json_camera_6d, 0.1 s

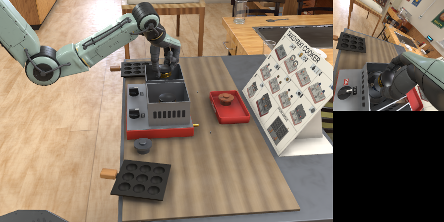R -11 -151 1310, 0 85 53, 56 -44 70, 48, tips 20 22 149, 31 89 150, 8 89 150, -13 51 67. Camera 719, 0 -85 -53
{"arm": {"position": [-0.011, -0.151, 1.310], "rotation": [-0.829, -0.301, 0.471, 0.559, -0.441, 0.702], "gripper": 0.048, "thumb": [0.020, 0.022, 0.149], "index": [0.031, 0.089, 0.150], "middle": [0.008, 0.089, 0.150], "ring": [-0.013, 0.051, 0.067]}}

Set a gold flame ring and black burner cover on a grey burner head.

{"arm": {"position": [-0.011, -0.134, 1.321], "rotation": [-0.829, -0.300, 0.472, 0.559, -0.443, 0.701], "gripper": 0.034, "thumb": [0.023, 0.054, 0.140], "index": [0.029, 0.073, 0.147], "middle": [0.008, 0.074, 0.145], "ring": [-0.013, 0.050, 0.068]}}
